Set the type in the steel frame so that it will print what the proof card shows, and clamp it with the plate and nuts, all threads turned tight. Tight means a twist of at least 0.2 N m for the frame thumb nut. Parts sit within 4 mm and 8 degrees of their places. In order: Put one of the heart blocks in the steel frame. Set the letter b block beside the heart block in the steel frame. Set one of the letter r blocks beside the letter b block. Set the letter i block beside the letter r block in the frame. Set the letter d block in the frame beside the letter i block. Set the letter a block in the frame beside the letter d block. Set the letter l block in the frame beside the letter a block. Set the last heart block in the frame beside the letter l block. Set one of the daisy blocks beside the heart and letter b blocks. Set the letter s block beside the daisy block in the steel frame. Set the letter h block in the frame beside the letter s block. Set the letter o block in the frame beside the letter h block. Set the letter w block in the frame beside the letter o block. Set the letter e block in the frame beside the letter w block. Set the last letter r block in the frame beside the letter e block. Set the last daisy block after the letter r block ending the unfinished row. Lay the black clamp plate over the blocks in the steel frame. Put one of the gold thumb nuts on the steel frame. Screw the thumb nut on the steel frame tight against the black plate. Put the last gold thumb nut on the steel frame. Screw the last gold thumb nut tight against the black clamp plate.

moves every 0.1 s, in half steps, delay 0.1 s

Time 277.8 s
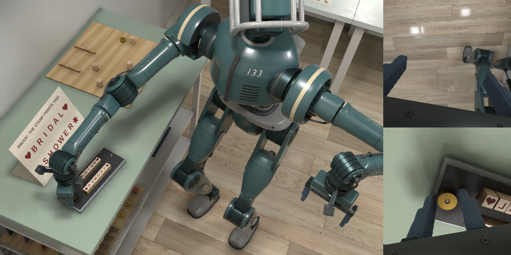C552 R423860447500600500488500599034e460794511 L608793407501600501421500562110e667770439

R500500500502382501500
R499500502500382500500
R500500500500380500500
R501500498502380501500
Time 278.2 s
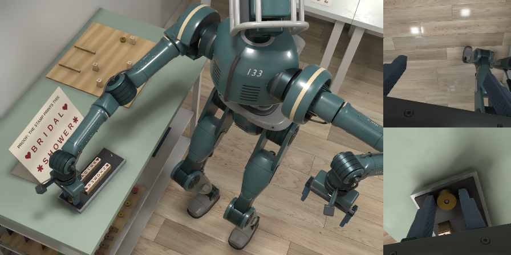C552 R422860447500600500417500555034e460793511 L608793407501600501421500562110e667770439

R500500500502380501500
R500500500500382500500
R500500500500392500478
R500500500502430501500
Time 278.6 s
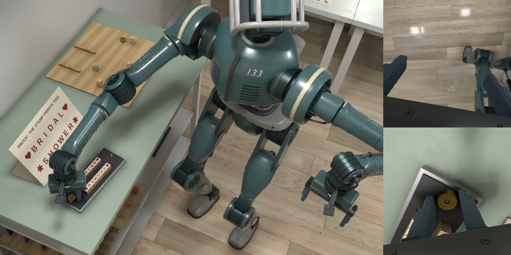C552 R422860447500600499404500471034e459792512 L608793407501600501421500562110e667770439

R500500500500474500500
R500500500500496500500
R500500500500508500500
R500500500500548500500
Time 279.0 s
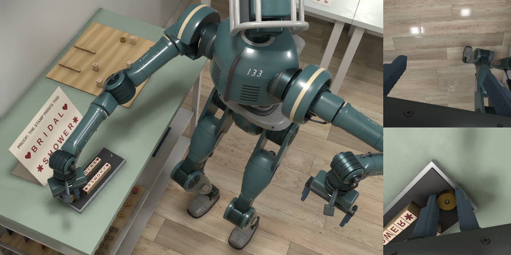C552 R422860446500600500412500453024e459791512 L608793407501600501421500562110e667770439

R500500500498592499500
R500500500498614499500
R500502500500622500500e508506497
R498502499500622500500
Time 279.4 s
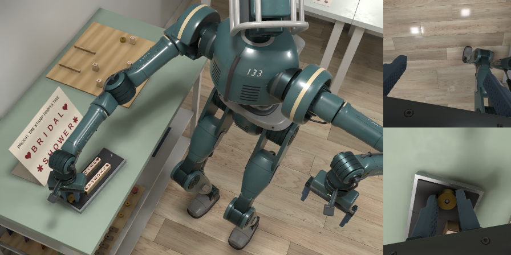C552 R422860447500600500401500516026e459792512 L608793407501600501421500562110e667770439

R500500500500620500500
R500500500499620502500
R500500500499620502500
R498500499498622499500
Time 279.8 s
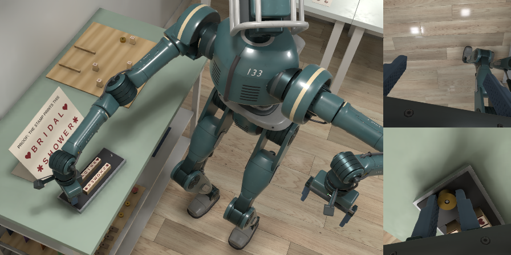C552 R423860447500600500449500586025e460792511 L608793407501600501421500562110e667770439

R498500499498620499500
R500500500500620500500
R500500500498620499500
R500500500498620499500e505508498
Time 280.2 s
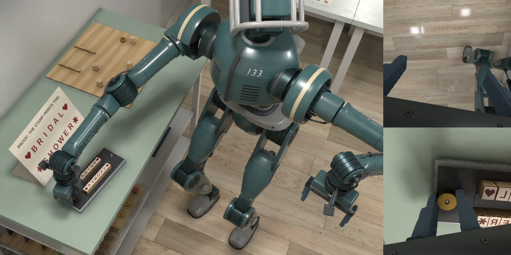C552 R423860447500600501534499594025e461793510 L608793407501600501421500562110e667770439

R500500500498620499500
R501500498498620499500
R499500497497612501500
R498500499499572502500
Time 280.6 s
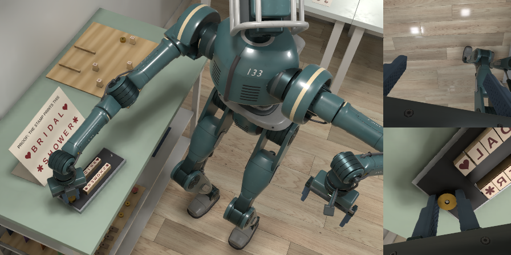C552 R423860447501600500594499535024e461794510 L608793407500600501421500562110e667770439

R497500501500528500500
hold
hold
R498500499500502500510
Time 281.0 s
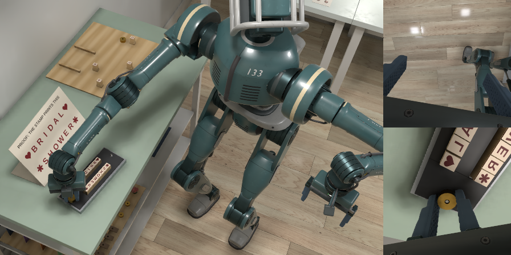C552 R423860447500600500599499515024e462794510 L608793407500600501421500562110e667770439

hold
hold
hold
R500500500500492500500
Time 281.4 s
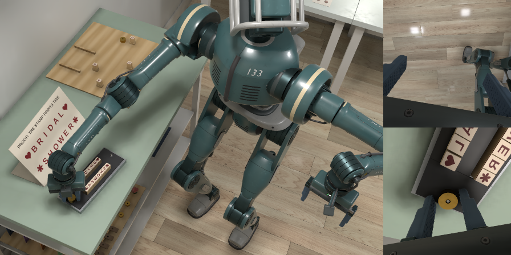C552 R422860447500600500599499514035e462794509 L608793407501600501421500562110e667770439

R500498500500450500500
R500498500502406501500
R500500500502386501500
R502500501500382500500
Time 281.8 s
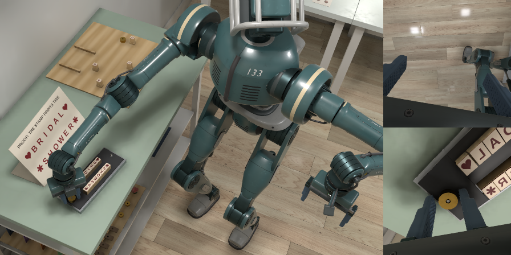C552 R422859447500600501582500557035e461793510 L608793407501600501421500562110e667770439

R500500500500382500500
R500500500502382501500
R500500500502380501500
R500500500500382500500
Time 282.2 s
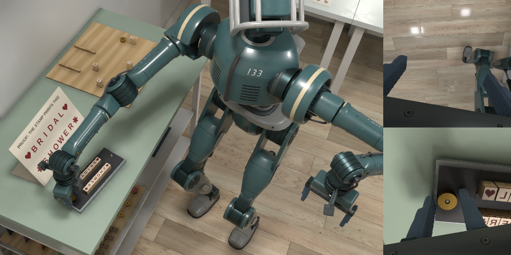C552 R422860447500600501510499600035e461793510 L608793407501600501421500562110e667770439

R500500500500384500500
R500500500500380500500
R500500500500380500500e501504503
R500500500502380501500
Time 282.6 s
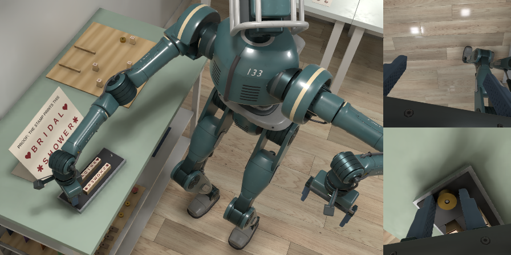C552 R422859447500600500430500571035e460792511 L608793407501600501421500562110e667770439

R501502498502382501500
R501500498500382500500
R500500500500382500500
R499500502500390500477
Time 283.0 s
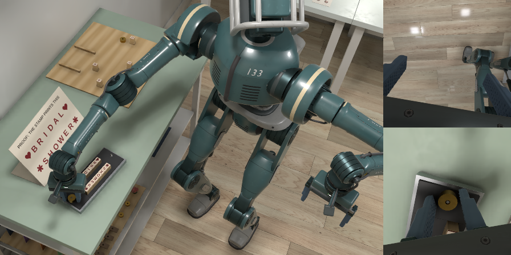C552 R423860446500600500400500492035e460792511 L608793407500600501421500562110e667770439

R500500500500428500500
R500500500500474500500
hold
R500500500500508500500
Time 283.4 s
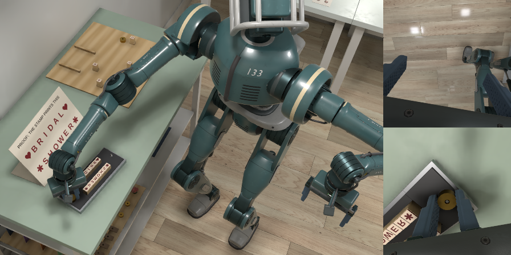C552 R423860447500600500412500452024e459791511 L608793407501600501421500562110e667770439

R500500500500548500500
R500500500500592500500
R500500500500614500500
R500500500500620500500
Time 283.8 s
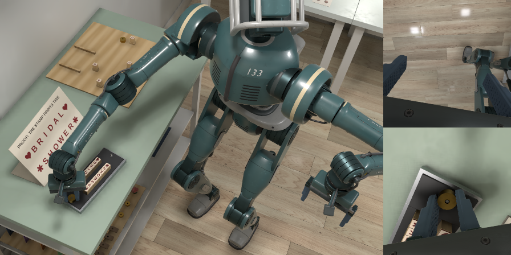C552 R422860447500600500400500494026e459792511 L608793407501600501421500562110e667770439

R498500499497622501500
R500500500499622502500
R500500500500620500500
R500500500498620499500
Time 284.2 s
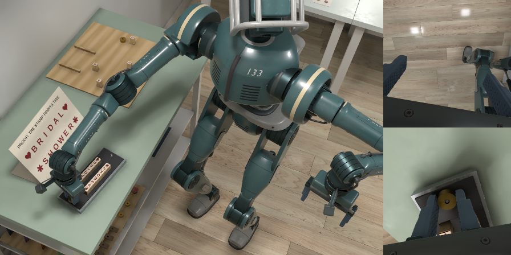C552 R423860447500600500432500573026e460792511 L608793407501600501421500562110e667770439

R500500500498618499500e504508497
R500500500500620500500
R500500500500620500500
R498500499498620499500
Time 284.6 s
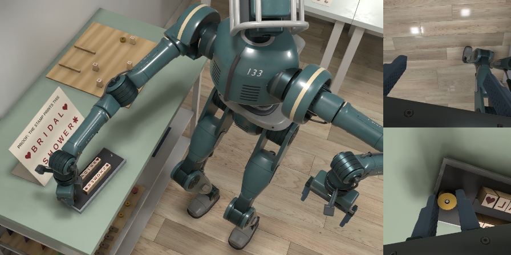C552 R423860447500600501512499599026e461793510 L608793407501600501421500562110e667770439

R500500500498620499500
R501500498497618501500
R501500498497620501500
R498500499498612499508
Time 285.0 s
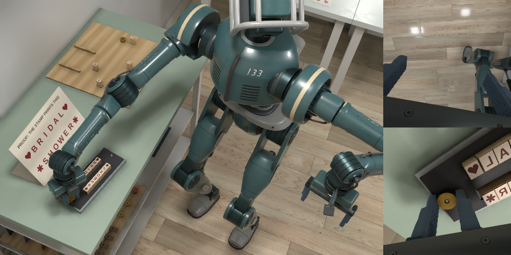C552 R423860447500600501584500554026e461793510 L608793407501600501421500562110e667770439

R498500499498570499500
R501500498500526500500
hold
R500500500500492500500
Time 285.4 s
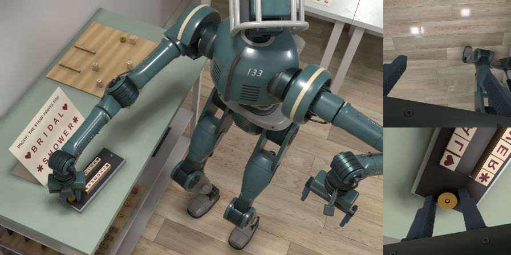C552 R423860446500600501599500514034e461793510 L608793407501600501421500562110e667770439

R499500502500450500500
R499500502500408500500
R500500500502386501500
R501500498502382501500
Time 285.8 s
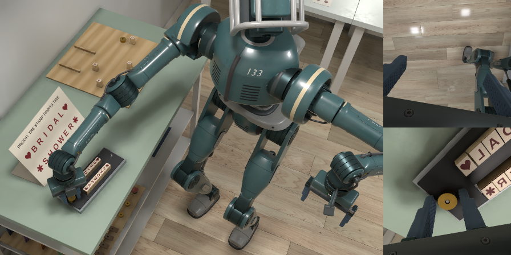C552 R422860447500600500583500556034e461793510 L608793407501600501421500562110e667770439

R501500498500380500500e501504503
R500500500500380500500
R499502502502380501500
R500500500502382501500
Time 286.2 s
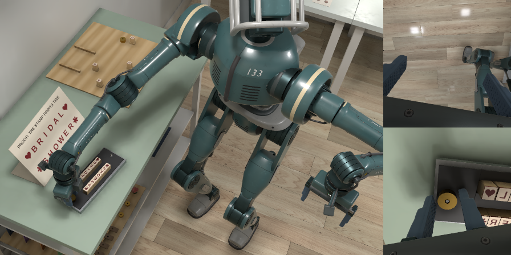C552 R423860447500600500510500600034e461793510 L608793407501600501421500562110e667770439

R500500500500382500500
R498500499500380500500
R498500499500382500500
R500500500502380501500
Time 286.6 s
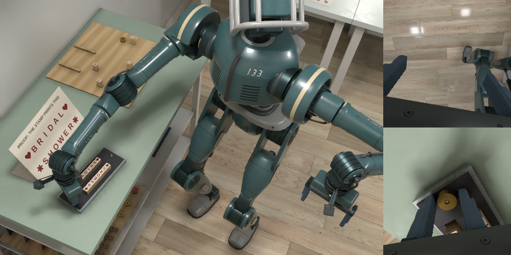C552 R422860447500600500430500571034e460792511 L608793407501600501421500562110e667770439

R500500500502382501500
R500500500500382500500
R500500500500382500500
R500500500500388500478
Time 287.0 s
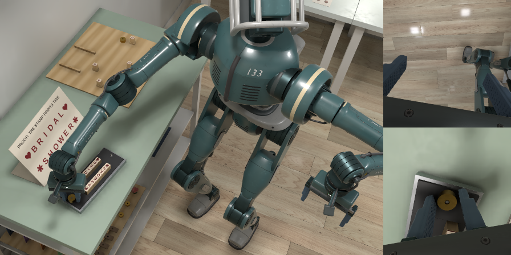C552 R422860446500600500400500492034e460791511 L608793407500600501421500562110e667770439

R501500498500430500500
R500500500500474500500
hold
R499500502500508500500
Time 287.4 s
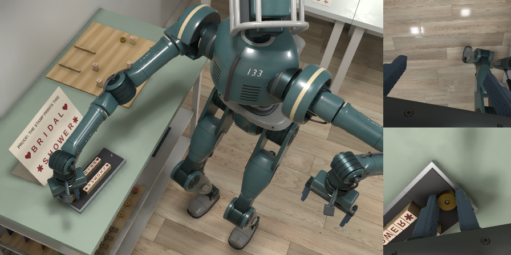C552 R423860446500600500412500452024e459791511 L608793407500600501421500562110e667770439

R500500500500548500500
R500500500500592500500
R500500500500614500500
R500500500497622501500e503512499
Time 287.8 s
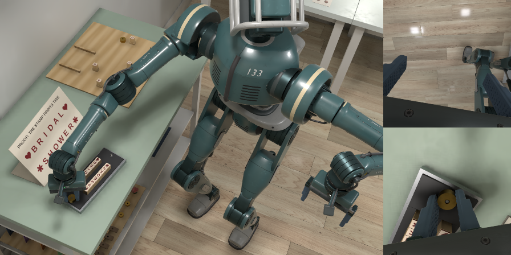C552 R422860447500600500400500494026e459791511 L608793407501600501421500562110e667770439

R498500499497620501500
R500500500500620500500
R498500499500620500500
R498500499500620500500
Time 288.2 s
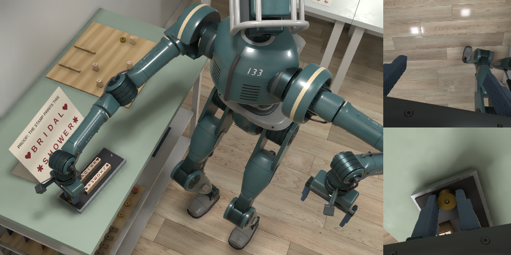C552 R423860447500600500432500573026e460792511 L608793407501600501421500562110e667770439

R500500500500620500500
R500500500500620500500
R500500500498620499500
R501500498497622501500
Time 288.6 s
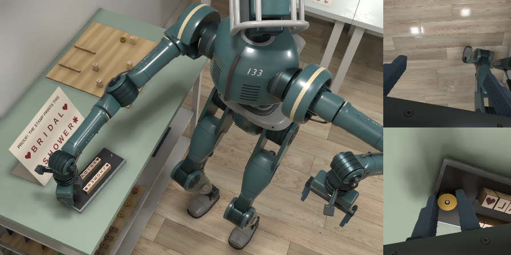C552 R422860447500600501512499599026e461792510 L608793407501600501421500562110e667770439

R501500498497620501500
R501500498498620499500
R498500499498620499500
R499500497498612499500
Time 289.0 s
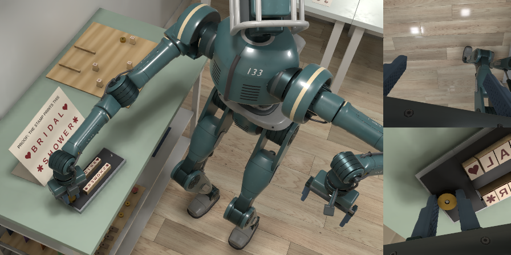C552 R423860447500600501584499554025e461793510 L608793407501600501421500562110e667770439

R498500499497570501500
hold
R497500501500506500500
hold
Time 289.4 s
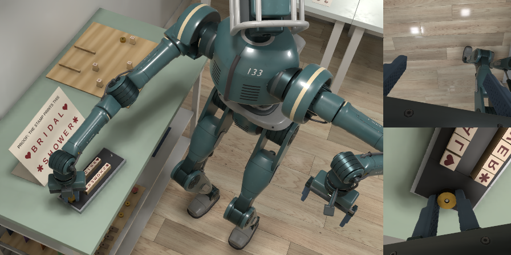C552 R423860446500600500599500515024e461793510 L608793407500600501421500562110e667770439

hold
R499500502500502500516
hold
hold
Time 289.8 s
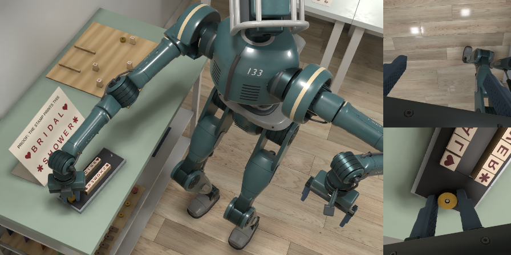C552 R422860447500600500599499514033e462793510 L608793407501600501421500562110e667770439

hold
R501496498500500500503e502508501
R500480500
R501460507
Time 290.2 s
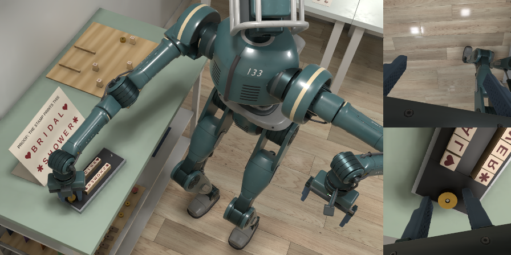C552 R423859447501600500599499514043e462794510 L608793407501600501421500562110e667770439

R503450530500496500500
R509456558500494500500
R511472589502488501500
R514488610503482499500
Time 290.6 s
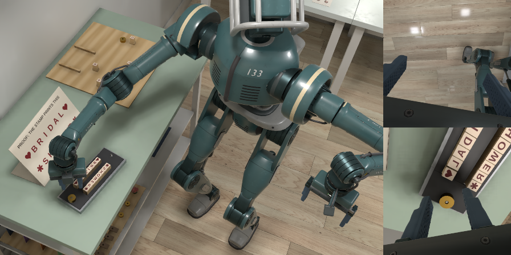C552 R423849455500600500599500517043e455798521 L608793407500600501421500562110e667770439

R516498624501472498500
R516502629501464498500
R516502629501460498500
R516502624501460498500
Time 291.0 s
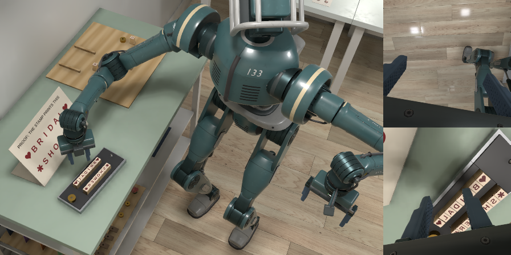C552 R426848481499600500593501538043e449805549 L608793407500600501421500562110e667770439

R516502624503460499500
R515502626504460497500
R515502626502458496500
R513502625501458498500
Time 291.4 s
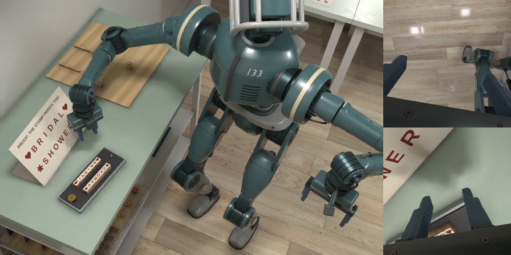C552 R429848507499600500578500563043e448800577 L608793407500600501421500562110e667770439

R514502623501460498500
R514500615501464498500
R514498615501464498500
R513498616501462498500
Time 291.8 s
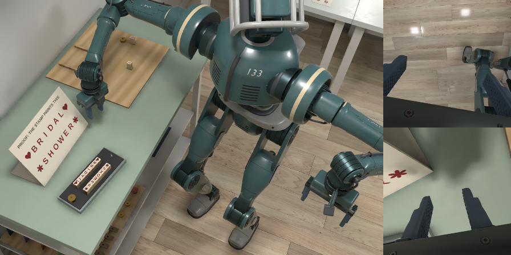C552 R431849533499600500557500582043e452775601 L608793407500600501421500562110e667770439

R513498621501462498500
R511498624501462498500
R511498624500462500500
R511500624500460500500
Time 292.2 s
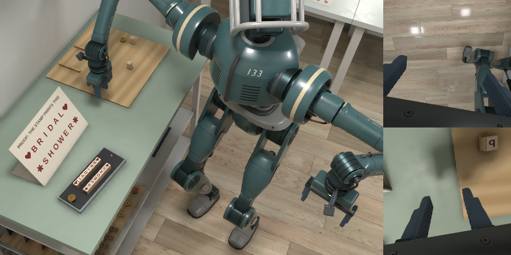C552 R434848559500600501531500595043e459740603 L608793407501600501421500562110e667770439

R512500623500460500500
R511500624500460500500
R513500625500460500500
R514502623500460500500
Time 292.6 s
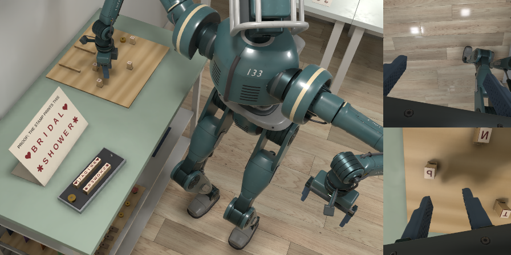C552 R437848586499600500502500600043e468729607 L608793407500600501421500562110e667770439

R515506626501458498500
R515510626501458498500
R515512622500462500500
R516512624502464501500e555536550
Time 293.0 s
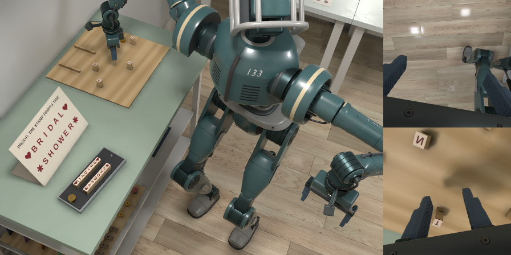C552 R439850612500600499473501596043e480731616 L608793407500600501421500562110e667770439

R515510622502470501500
R514510619500478500500
R513510603501486498500
R510508574503492499500
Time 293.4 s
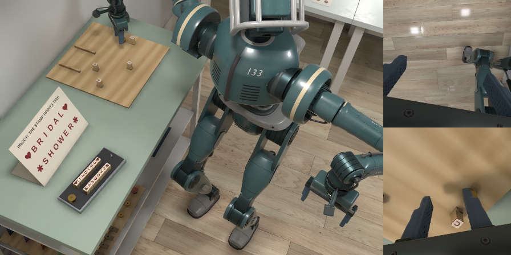C552 R442852638500600499455501589043e491739626 L608793407500600501421500562110e667770439

R504504545502496501500
R502500519
R500500504
hold
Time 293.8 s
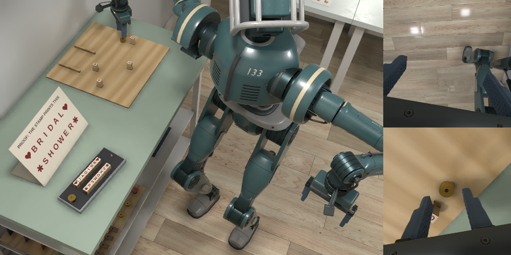C552 R443852646500600500453500588043e494744629 L608793407500600501421500562110e667770439

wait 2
R500512500
R503524499
R504536500
R504540500
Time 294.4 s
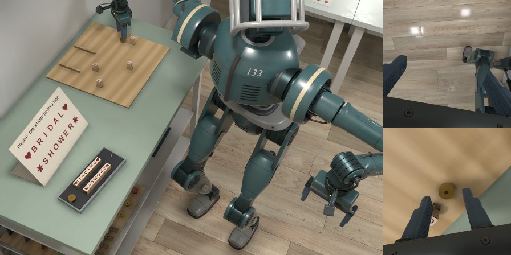C552 R443855646500600500453500588043e493745629 L608793407501600501421500562110e667770439

R503534499
R500524500500500500468
R500512500
hold
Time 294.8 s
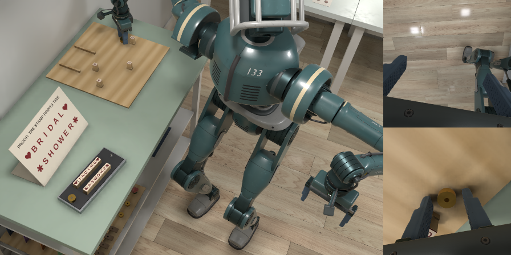C552 R444862646499600500453500588038e490749629 L608793407500600501421500562110e667770439

hold
hold
hold
R500496500
R500478500
